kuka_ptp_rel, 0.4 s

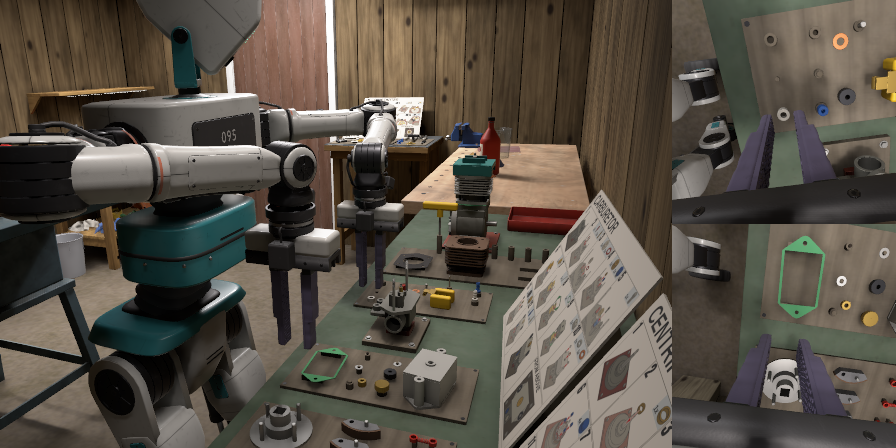R joints 102 54 -102 120 -85 84 -26, 385 -216 95, -1 0 -100, 100 3 -1, 30. L joints 91 40 -100 119 -93 82 -10, 377 140 46, 0 0 -100, 100 2 0, 24. Torso joints 387. Base. Camera 732 -864 480, -38 88 -28, 92 39 -3

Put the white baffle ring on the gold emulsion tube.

R: PTP_REL {A1 -0.08, A2 0.02, A3 -0.04, A4 0.02, A5 -0.08, A6 -0.05, A7 0.01}
L: PTP_REL {A1 -1.11, A2 -0.17, A3 -0.70, A4 -0.37, A5 -1.37, A6 -0.86, A7 0.01}
